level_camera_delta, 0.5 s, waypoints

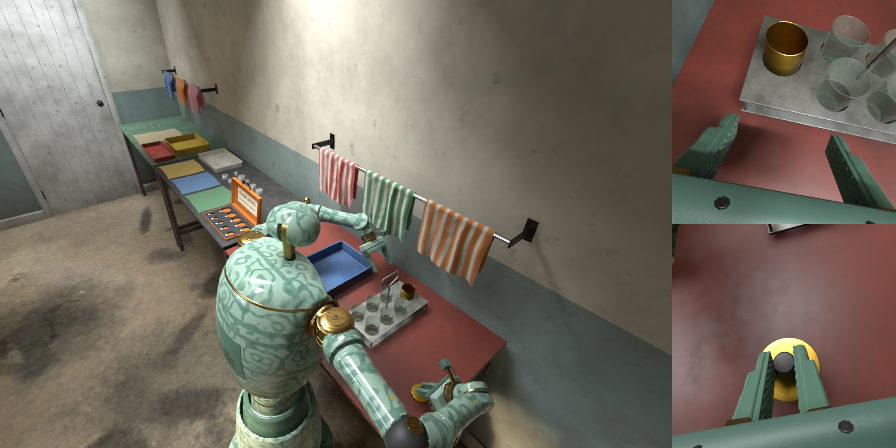R 297 1024 616, -44 71 54, 78 1 63, 19. L 222 968 1147, 43 72 -55, -78 -1 -63, 80. Base. Camera 1084, 1 55 84, 100 -2 0

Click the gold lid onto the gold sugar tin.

R524457558500500500494 L500500500 B500500500
